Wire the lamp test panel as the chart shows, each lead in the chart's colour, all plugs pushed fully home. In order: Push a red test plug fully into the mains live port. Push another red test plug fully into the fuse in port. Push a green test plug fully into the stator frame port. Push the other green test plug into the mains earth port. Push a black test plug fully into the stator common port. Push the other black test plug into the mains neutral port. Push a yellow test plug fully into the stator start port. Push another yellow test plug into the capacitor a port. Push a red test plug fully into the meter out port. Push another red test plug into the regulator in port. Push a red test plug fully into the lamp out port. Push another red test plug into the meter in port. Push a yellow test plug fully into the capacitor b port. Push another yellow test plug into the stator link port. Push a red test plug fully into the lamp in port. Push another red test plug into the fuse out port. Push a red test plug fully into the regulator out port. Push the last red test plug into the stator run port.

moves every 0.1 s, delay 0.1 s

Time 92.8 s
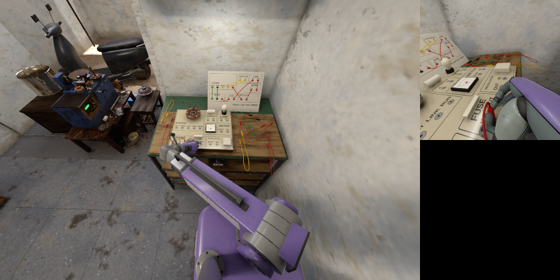C555 R476686379503567575600500496000t519536604i519556603m507532572r492528565l483531557e465649325 E502555

R501505500
R501506500
R501507500
R501507501
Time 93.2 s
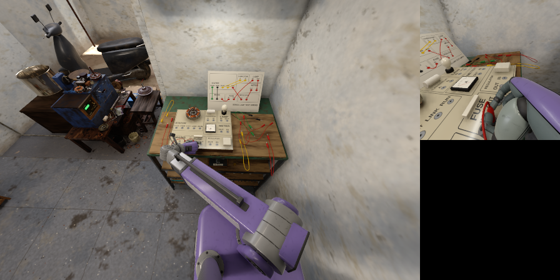C555 R476687379503566575600500496000t520536604i519556602m507533570r492528564l483531557e465649325 E502555

R500508501
R500509501
Ri503485490l501500500
R501505500
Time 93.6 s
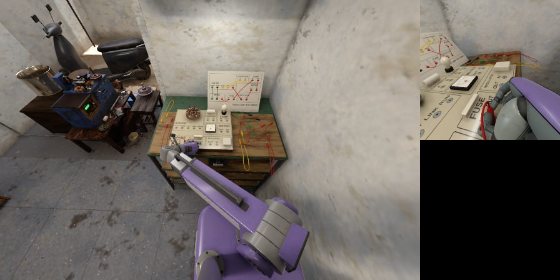C555 R476688380503567574600500495000t521536604i520556602m507533570r492528564l483531557e465650325 E502555

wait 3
R500504500
R500502500
R501500500t500519488l500500501
Rt499514491i502490493m500500504r499500502l500500502
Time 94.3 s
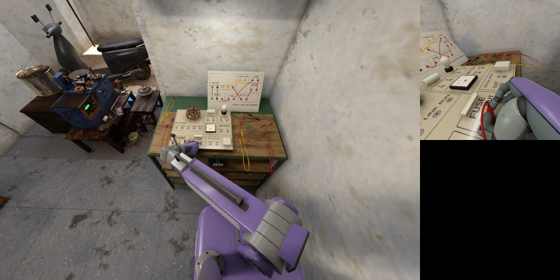C555 R476688379503567574600500495000t521536605i520556602m507533570r493528564l483531556e465650325 E502555

Rt498504496i500500499m500501511r499502509l500501509
Rt497496500i498508502m500501512r499501508l500500510
R501501500t497494501i499508503m499503511l500501510
Rt497494502i499507503r500501503
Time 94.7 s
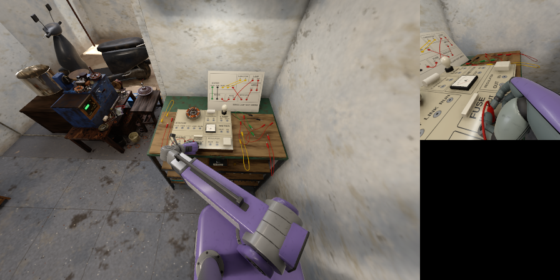C555 R476688379503567574600500496000t520536604i519559602m507533579r492530571l483531563e465650325 E502555

Rt498497499i499503501m500501503r500501503l500502505
Rt500500499m500501502r500501503l500501502
Rt500499499i500501500r500501503l500501502
R500498498l500501502
R500496495
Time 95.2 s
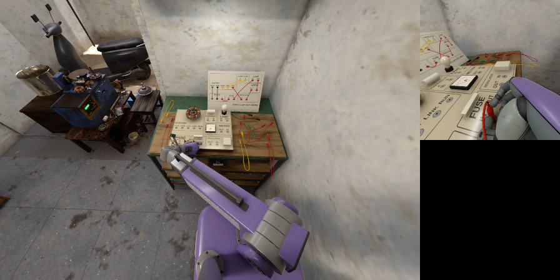C555 R476688379503567574600500496005t517530604i518565605m506536586r492531577l482532569e465650325 E502555

R501491489
R500488482
R498486474
R495487471
